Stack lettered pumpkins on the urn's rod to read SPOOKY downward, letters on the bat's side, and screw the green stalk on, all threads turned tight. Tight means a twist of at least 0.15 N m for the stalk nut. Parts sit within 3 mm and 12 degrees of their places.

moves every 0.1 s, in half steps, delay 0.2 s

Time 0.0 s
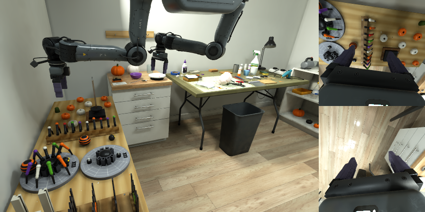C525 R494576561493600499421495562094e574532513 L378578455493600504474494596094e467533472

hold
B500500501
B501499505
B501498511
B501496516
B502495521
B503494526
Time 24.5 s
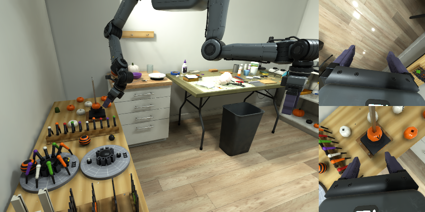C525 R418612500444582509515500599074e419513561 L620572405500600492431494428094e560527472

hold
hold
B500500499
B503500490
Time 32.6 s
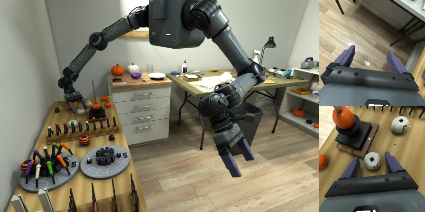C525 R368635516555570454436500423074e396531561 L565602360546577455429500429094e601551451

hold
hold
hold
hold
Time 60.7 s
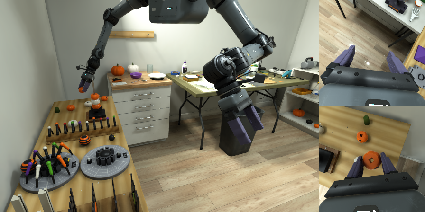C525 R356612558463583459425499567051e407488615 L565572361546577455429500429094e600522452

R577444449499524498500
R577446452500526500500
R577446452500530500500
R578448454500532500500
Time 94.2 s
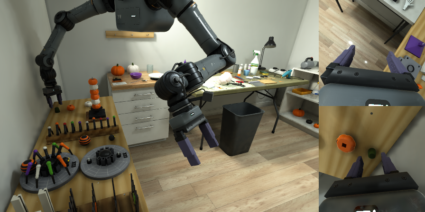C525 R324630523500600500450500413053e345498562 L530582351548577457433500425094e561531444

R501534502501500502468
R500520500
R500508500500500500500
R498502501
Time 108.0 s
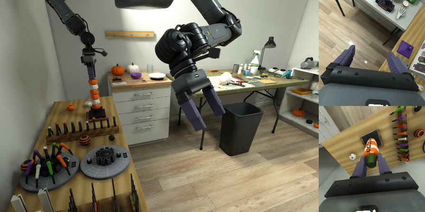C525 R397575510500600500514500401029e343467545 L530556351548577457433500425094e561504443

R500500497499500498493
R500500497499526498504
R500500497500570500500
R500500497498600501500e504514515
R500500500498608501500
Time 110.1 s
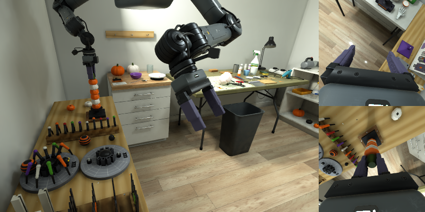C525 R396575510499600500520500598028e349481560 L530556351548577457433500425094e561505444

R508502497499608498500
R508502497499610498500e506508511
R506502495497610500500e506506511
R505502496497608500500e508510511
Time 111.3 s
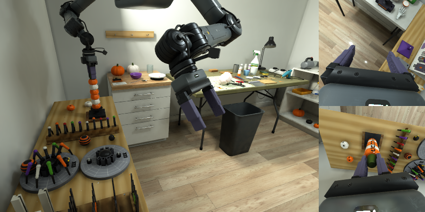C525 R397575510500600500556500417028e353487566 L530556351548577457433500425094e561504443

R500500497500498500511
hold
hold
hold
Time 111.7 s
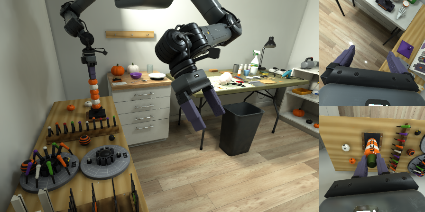C525 R397575510500600501554500416028e353487566 L530556351548577457433500425094e561504443

hold
hold
R500500500500492500500
R500500500500454500500
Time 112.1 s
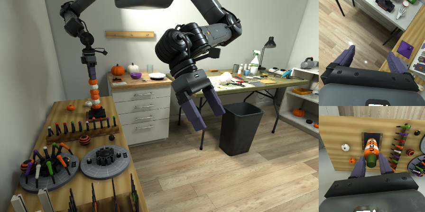C525 R397575510500600500555500416039e353487566 L530556351548577457433500425094e561504443

R502500499500414500500
R500500500500394500500e491488492
R500500500500390500500
R500500500500390500500
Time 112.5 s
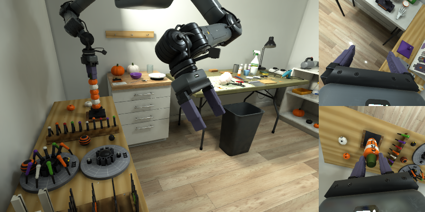C525 R397575509500600500580500439039e353487565 L530556351548577457433500425094e561504443

R500500500500392500500e490488490
R500500500500392500500
R500500500500390500500
R501500502500390500500
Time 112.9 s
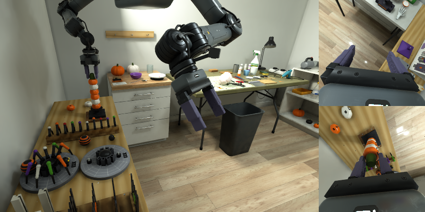C525 R397575510500600500596500528039e350484563 L530556351548577457433500425094e561504443

R500500500500390500500e490486487
R500500500500392500500
R499500498500392500500
R500500500500390500500
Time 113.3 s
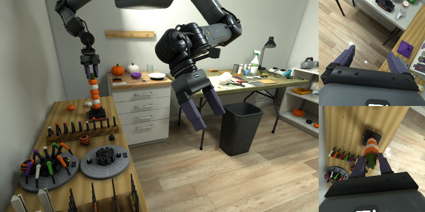C525 R397575510500600500552500585039e349482561 L530556351548577457433500425094e561504443

R500500500500390500500e491482484
R500500500500390500500
R500500500500392500500
R500500500500392500500
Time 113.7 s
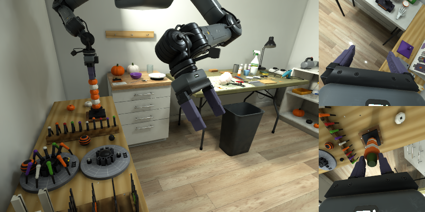C525 R397575510500600500472500596039e347479559 L530556351548577457433500425094e561504443

R500500500500390500500
R500500500500390500500
R501500502500390500500e491480482
R500500500500392500500
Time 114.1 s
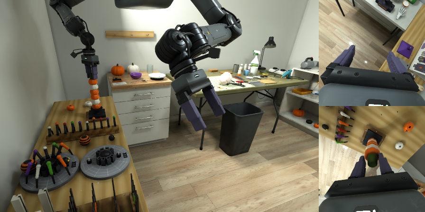C525 R397575510500600500406500534039e346476555 L530556351548577457433500425094e561504443

R499500498500392500500
R500500500500390500500
R500498500500390500500
R500500500500392500500
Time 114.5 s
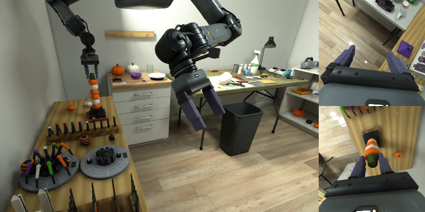C525 R397575509500600500412500453039e344472551 L530556351548577457433500425094e561504443

R500500500500392500500e495480476
R500500500500392500500
R500500500500398500500
R500500500502436499500
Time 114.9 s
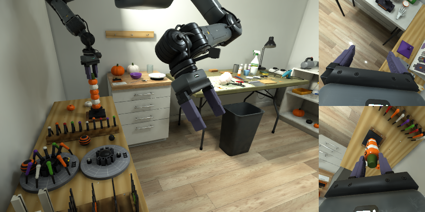C525 R397575509500600500475499403039e343468547 L530556351548577457433500425094e561504443

R499500498500478500500
R500500500
R501500502500500500483
hold
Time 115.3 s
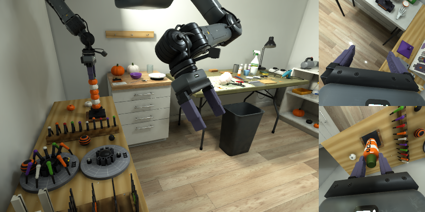C525 R397575509500600500514500401039e343466545 L530556351548577457433500425094e561504443

R500500500
hold
hold
hold
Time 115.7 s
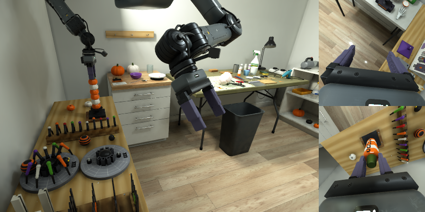C525 R397575510500600500514500401030e343466545 L530556351548577457433500425094e561504443

R500500497500508500500
R500500497500548500493
R500500497500588500504
R500500500500606500500
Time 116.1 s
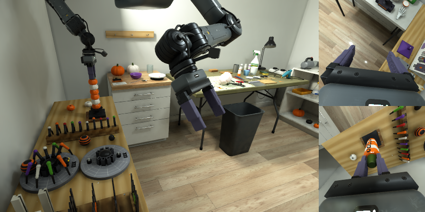C525 R397575510500600500498500400028e343467546 L530556351548577457433500425094e561504443

R500500500500610500500
R500500500500610500500e503514518
R500500500500608500500
R501500502500608500500
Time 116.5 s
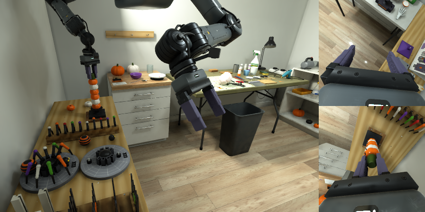C525 R397575509500600500426500433028e344471551 L530556351548577457433500425094e561504443

R501500502500610500500
R501500502500610500500
R504500502500608500500e506512511
R504500502500610500500
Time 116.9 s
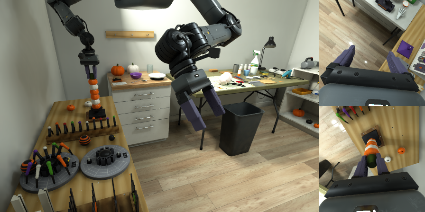C525 R396575509500600500400500500028e345474554 L530556351548577457433500425094e561505443

R504500502500610500500
R504500502500608500500
R506500501500608500500
R504502499500610500500e506512508
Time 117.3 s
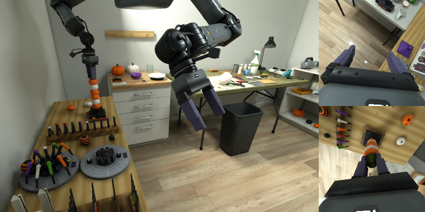C525 R396575509499600500440500580028e347478558 L530556351548577457433500425094e561504443

R504502499500610500500
R504502499500610497500
R507500500499608498500
R506500498499608498500e506512508
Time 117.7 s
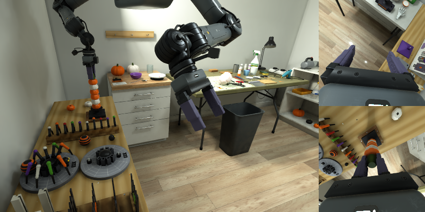C525 R396575510499600500520500598028e349481560 L530556351548577457433500425094e561504443

R506500498499610498500
R505502496499610498500
R506500495499608498500
R505500496497610500500e507508510
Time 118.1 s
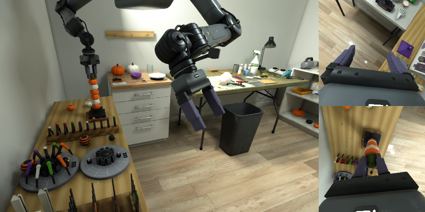C525 R396575510500600501586500551028e350484563 L530556351548577457433500425094e561505444

R505502496497610500500
R504502495499610498500
R504502495500610500500
R504502495500610500500
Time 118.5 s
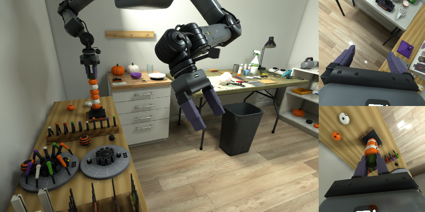C525 R396575510500600500598500481028e352485565 L530556351548577457433500425094e561505444

R502502496498600501500e506506508
R502502496498562501500
R502500496499522498500
R500500497499504498500
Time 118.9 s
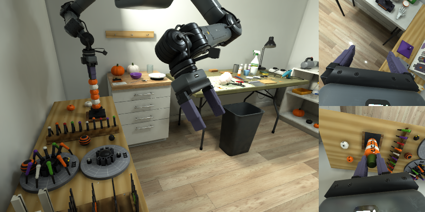C525 R397575510500600501558500419028e354488566 L530556351548577457433500425094e561504443

hold
R500500497498500501511
hold
hold
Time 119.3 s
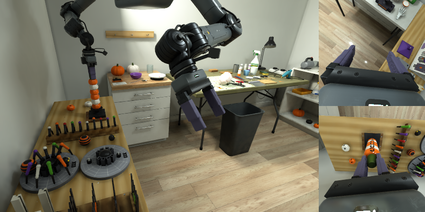C525 R397575510500600501554500416028e354488566 L530556351548577457433500425094e561504443

hold
hold
hold
R500500500500492500500
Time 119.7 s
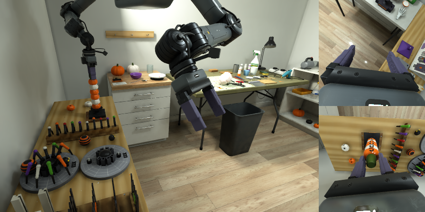C525 R397575509500600500554500416039e354488566 L530556351548577457433500425094e561504443

R500500500500452500500
R500500500500412500500
R500500500500394500500
R501500502502392499500e489488488
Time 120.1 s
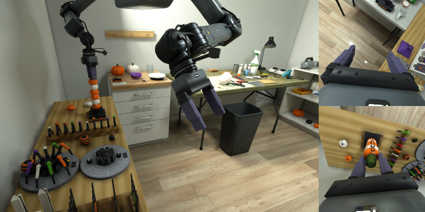C525 R397575509500600500580500440039e353487566 L530556351548577457433500425094e561504443

R500500500500392500500
R500500500500390500500
R501500502500390500500
R499500498500390500500e489486486
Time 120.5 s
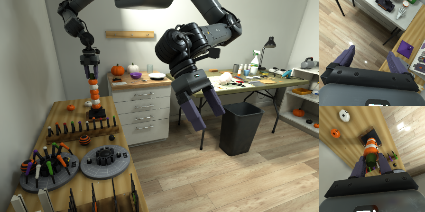C525 R397575510500600500600500508039e352485564 L530556351548577457433500425094e561504443

R500500500500390500500
R500500500500392500500
R503500500500392500500
R499500498500390500500e491484484
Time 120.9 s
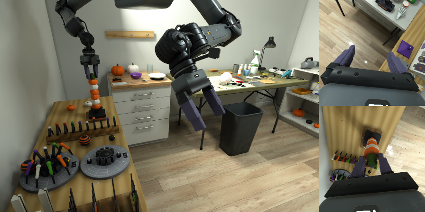C525 R397575510500600500553500585039e349482562 L530556351548577457433500425094e561505443

R500500500500390500500
R500500500500392500500
R501500502500392500500
R499500498500390500500
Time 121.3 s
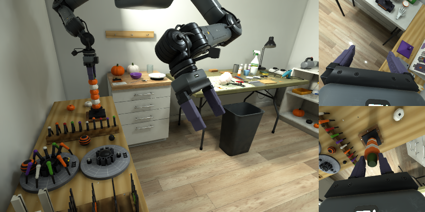C525 R397575510500600500472500596039e348479559 L530556351548577457433500425094e561504443

R500500500500390500500e491482484
R500500500500390500500
R500500500500390500500
R500500500500392500500
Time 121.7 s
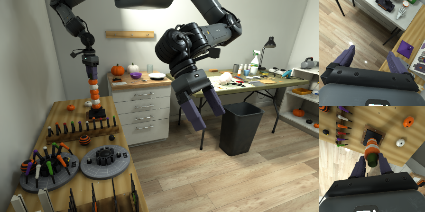C525 R397575509500600500410500544039e346476556 L530556351548577457433500425094e561504443

R500500500500392500500
R500500500500390500500e491480482
R500500500500390500500
R499498498500392500500
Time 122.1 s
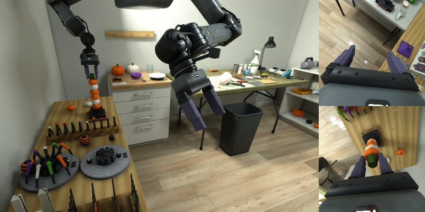C525 R397576510500600500407500463039e345473552 L530556351548577457433500425094e561504443

R500500500502392499500
R501500502502390499500
R500500500500390500500e493480478
R500500500500398500500
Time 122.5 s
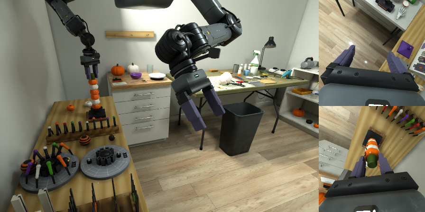C525 R397575509500600500465500406039e343469548 L530556351548577457433500425094e561504443

R499500498500438500500
R500500500500480500500
hold
R500500500500500500484
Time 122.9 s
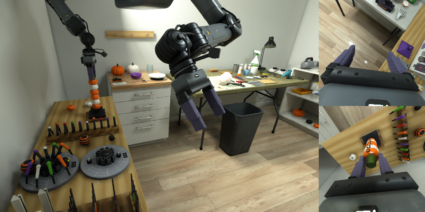C525 R397575509500600500513500401039e343467545 L530556351548577457433500425094e561504443

hold
hold
hold
hold
hold
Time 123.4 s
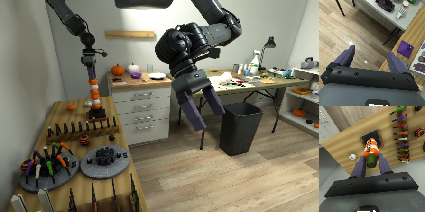C525 R397575509500600500514500401031e343467545 L530556351548577457433500425094e561504443

R502500499499508498500
R502500499499546498493
R502500499500588500504
R502500499500606500500
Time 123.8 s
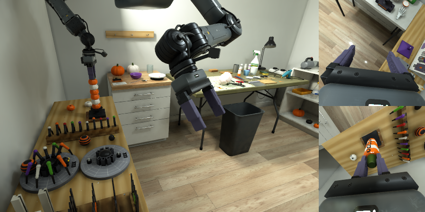C525 R397575510500600500506500400028e343467545 L530556351548577457433500425094e561504443

R502500499500608500500e503514518
R500500500500608500500
R500500500500610500500 L500500500
R501500502500610500500
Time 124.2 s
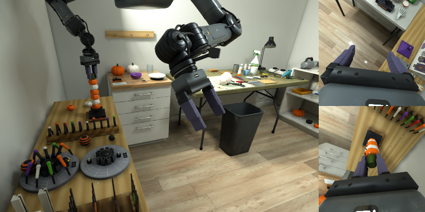C525 R397575509500600500426500433028e344471550 L530556351548577457433500425094e561504443

R503500500498608501500
R503500500500608500500e505514514
R504500502500610500500
R504500502500610500500
